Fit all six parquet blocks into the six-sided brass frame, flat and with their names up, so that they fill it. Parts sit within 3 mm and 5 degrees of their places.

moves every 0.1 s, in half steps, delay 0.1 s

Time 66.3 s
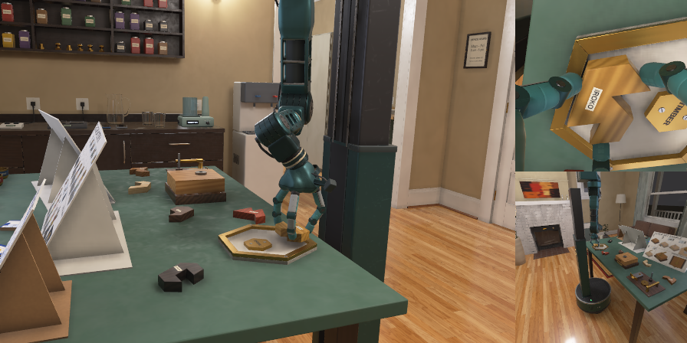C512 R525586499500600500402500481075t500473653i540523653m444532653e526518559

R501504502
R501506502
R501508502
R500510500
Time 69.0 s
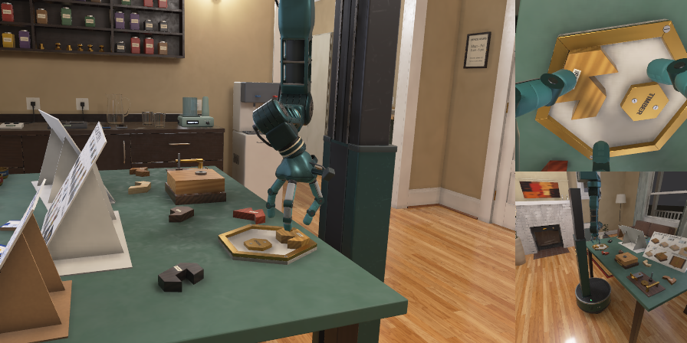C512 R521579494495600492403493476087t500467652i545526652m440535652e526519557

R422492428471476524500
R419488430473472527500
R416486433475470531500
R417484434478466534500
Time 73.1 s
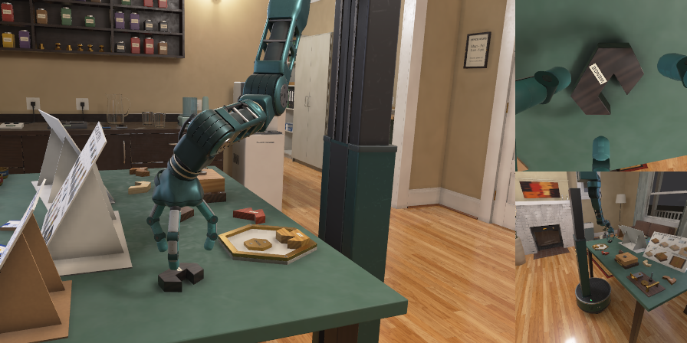C512 R464583450500600500588500453091t500462652i553531652m446531652e504508500

R500534497
R501526502
R500516500
R500508500
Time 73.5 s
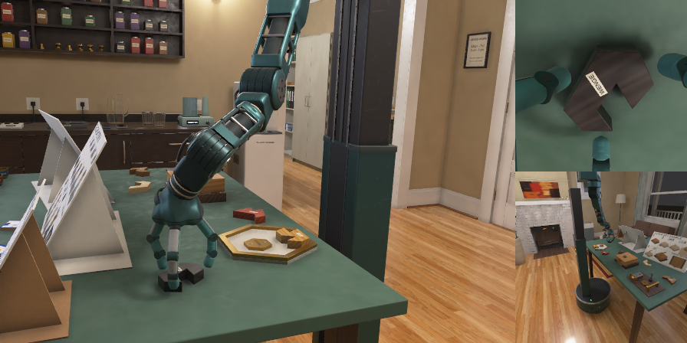C512 R464591449500600500588500453091t500462652i553531652m446531652e502504495

hold
hold
hold
Rt500505500i494496500m506496500
hold
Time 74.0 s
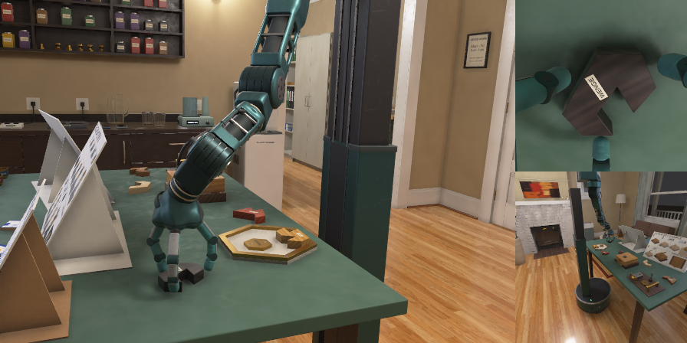C512 R464592449500600500588500453091t500462652i553531652m446531652e502504495

Rt500505500i494496500m506496500
Rt500505500i496498500m504498500
Rt500504500
Ri498499500m503498500
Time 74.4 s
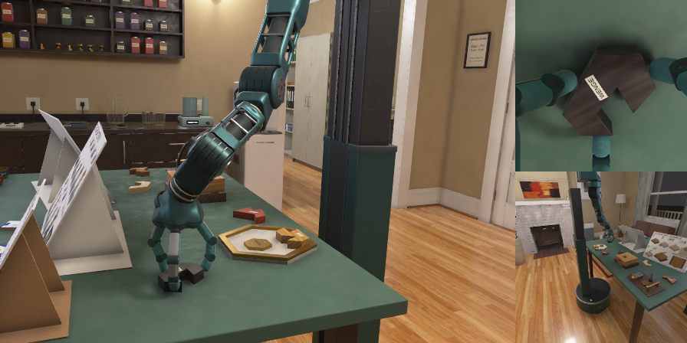C512 R464592449500600500588500453077t500468652i547527652m453527652e502504495

Rt500503500i496498500m505497500
Rt500504500i495497500
Rt500505499i494496500m506497500
Rt500506499
Rt500506498
hold
R500498500
R500486500
R500470500
R500450503
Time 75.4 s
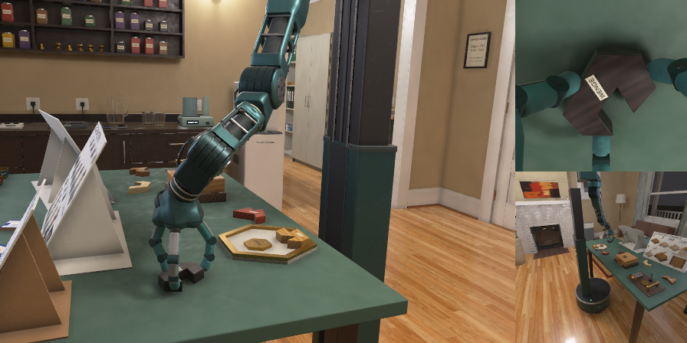C512 R464591449500600500588500453074t500471653i546527653m454527653e502505496

R502440513500498500500
R507448540500496500500
R512466568500494500500
R515484585500492500500
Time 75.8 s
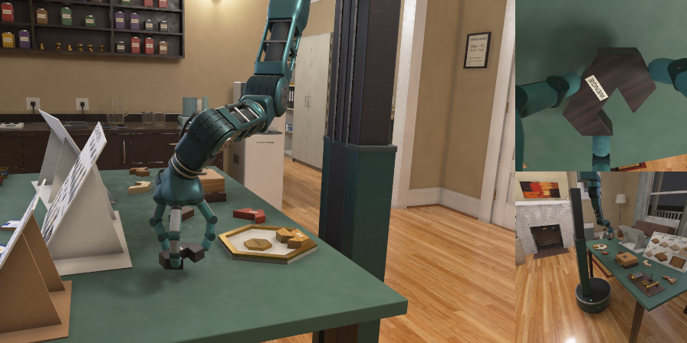C512 R465579454500600500589500454074t500471653i546527653m454527653e507513508

R515494585500492500500
R513500572502494499500
R510502555502496499500
R506502535
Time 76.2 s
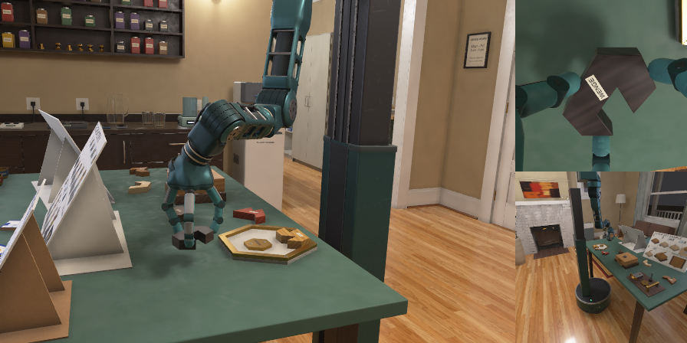C512 R467578468500600500591500458074t500471653i546527653m454527653e511517521

R503502520500498500500
R501500509
hold
hold
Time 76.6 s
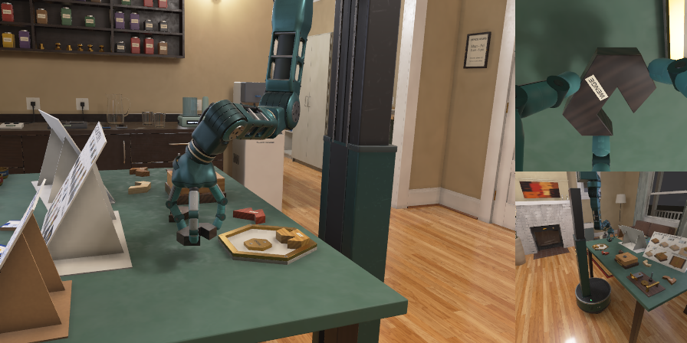C512 R468578474500600500592500460074t500471653i546527653m454527653e513519526

hold
B497500498
B488500492
B474500482
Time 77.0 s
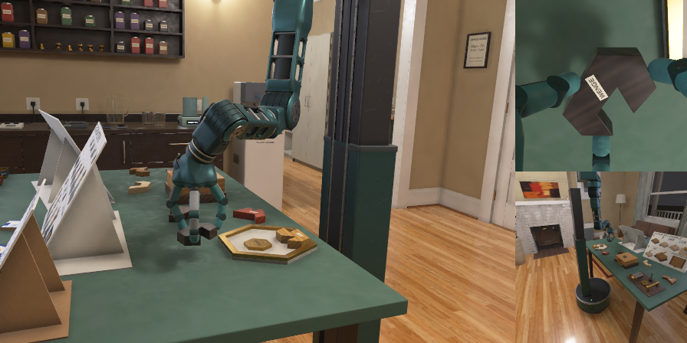C512 R468578474500600500591500460074t500471653i546527653m454527653e514519526

B460501472
R508496504 B449502464
B441502459
B435503457
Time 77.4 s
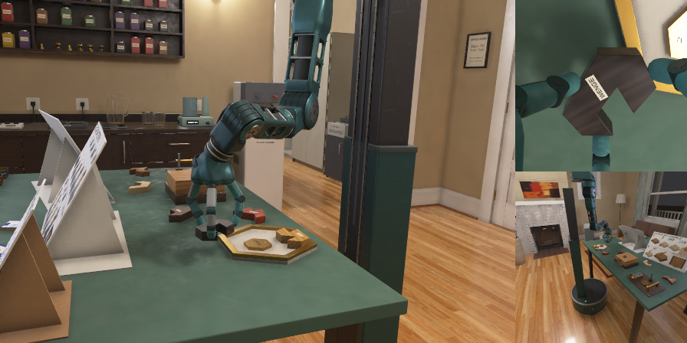C512 R479578484500600500588500452074t500471653i546527653m454527653e526519531

R500498500 B433503456
B434503457
B439502461
B447502465
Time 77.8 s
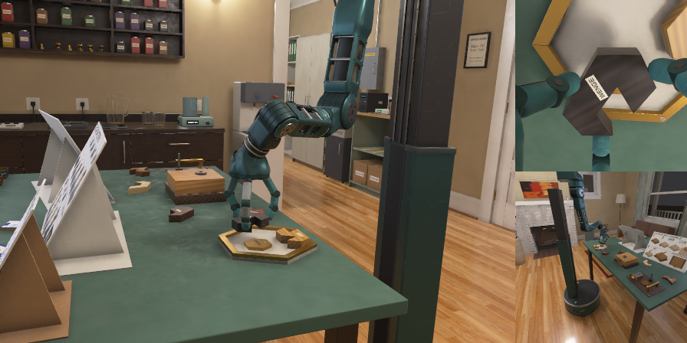C512 R499578497500600500581500442074t500471653i546527653m454527653e551519538

B457501472
B470501480
B484501490
R493504498
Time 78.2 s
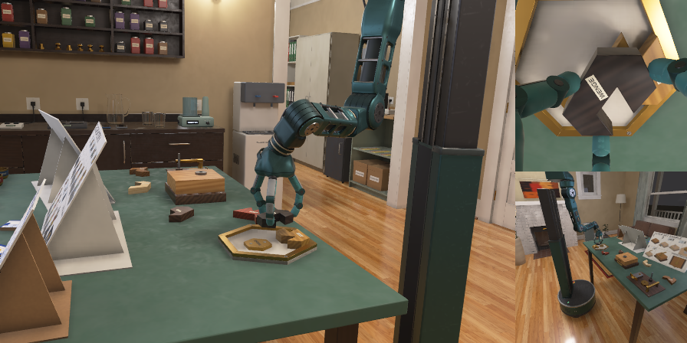C512 R512578503499600500577500436074t500471653i546527653m454527653e568519540

hold
hold
hold
hold
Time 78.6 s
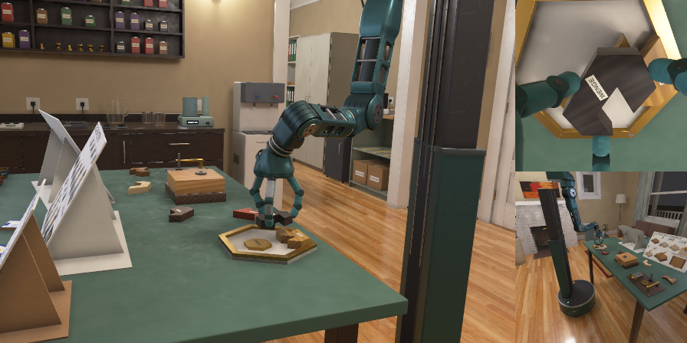C512 R511578503500600500577500436074t500471653i546527653m454527653e569519540

hold
hold
hold
hold
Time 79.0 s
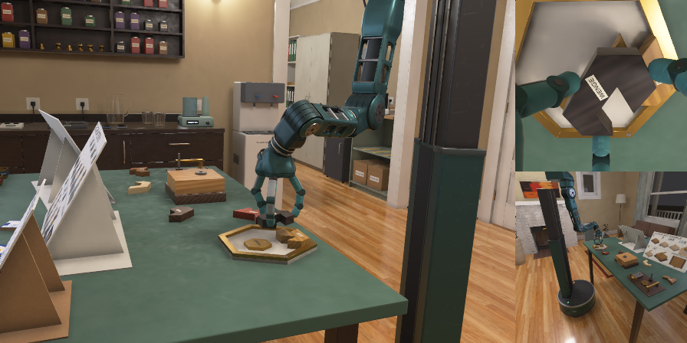C512 R511578503500600500577500436074t500471653i546527653m454527653e569519540

hold
R507498512 B500500500
R513500525500498500500
R516508535
